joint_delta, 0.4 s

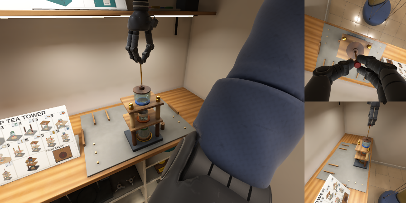R joints 18 141 -9 116 -76 50 40, 429 -615 1318, 2 2 -100, 34 94 3, 4, tips 0 -13 176, 15 13 178, -15 15 177. Torso joints 646. Base. Head -62 32. Camera 93 -87 1484, 40 -75 -53, -88 -47 0

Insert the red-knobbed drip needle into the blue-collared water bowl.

R506491493508510493510496t500508496i500492497m500495498 B500500500 E501500
